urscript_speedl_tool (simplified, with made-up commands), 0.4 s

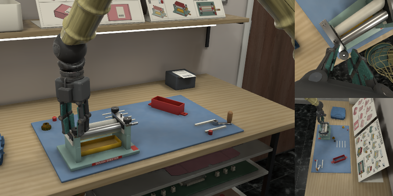R -195 422 838, 1 100 0, 95 -1 -32, 35. Base. Camera 562, 1 37 93, 100 -3 0

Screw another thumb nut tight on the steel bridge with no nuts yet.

speedl(in_tool([0.000, 0.000, 0.001, 0.00, -0.01, -0.18]), a=5)
rq_move(211)
set_base([0.000, 0.000, 0.000])
